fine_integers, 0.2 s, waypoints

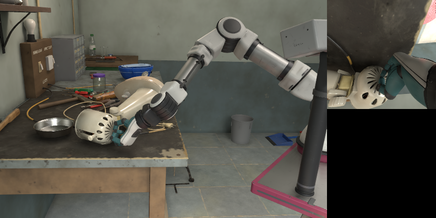R 861 362 57, 98 18 -6, -11 32 -94, 0, tips 18 37 105, 19 55 108, 7 44 67, -10 41 60. Camera 87 989 457, 62 -73 -30, -76 -65 3
86130,36232,5742,-10917,12914,-7981,0,1750,3707,10518,1875,5478,10751,656,4357,6748,-985,4139,6000

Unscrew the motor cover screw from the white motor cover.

86126,36269,5669,-13065,11302,-10123,10,1761,3807,10452,1905,5100,10554,652,4356,6690,-983,4096,6021
